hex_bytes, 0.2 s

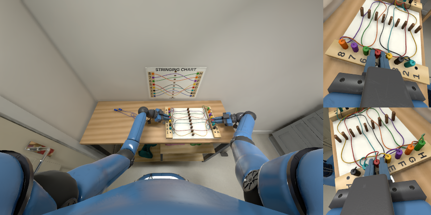R 414 743 437, -79 58 21, 25 -1 97, 15. L 55 743 463, 81 57 13, 16 1 -99, 14. Base. Camera 1598, 0 79 61, 100 0 0

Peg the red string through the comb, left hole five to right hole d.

800800800800800800FFF8088028018037F3806FFF800800800
